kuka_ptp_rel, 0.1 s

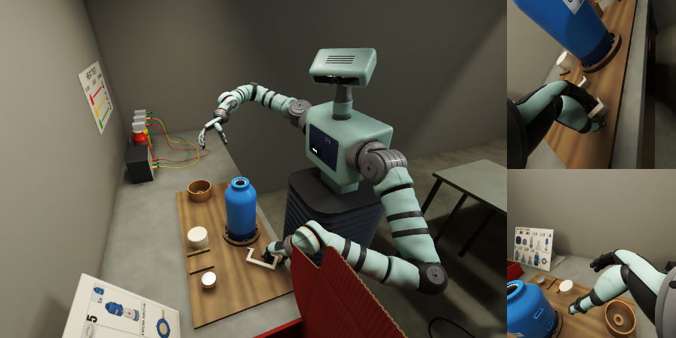R joints 78 85 -56 121 -104 42 -112, 506 -141 308, 0 74 -67, 100 0 1, 73, tips 12 -4 105, 18 82 105, 4 82 105. L joints 12 59 -17 127 75 -73 25, 400 237 25, 0 0 -100, -76 65 0, 23, tips 13 -22 105, 18 -57 105, 3 -58 105. Torso joints 224. Base. Camera 639 661 707, -29 -79 -54, -94 34 1

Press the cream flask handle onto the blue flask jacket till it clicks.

L: GRIP(14.5)
L: SET_thumb({thumb_x 0.0, thumb_y -1.4, thumb_z 0.0})
L: SET_index({index_x 0.0, index_y 1.5, index_z 0.0})
L: SET_middle({middle_x 0.0, middle_y 1.6, middle_z 0.0})
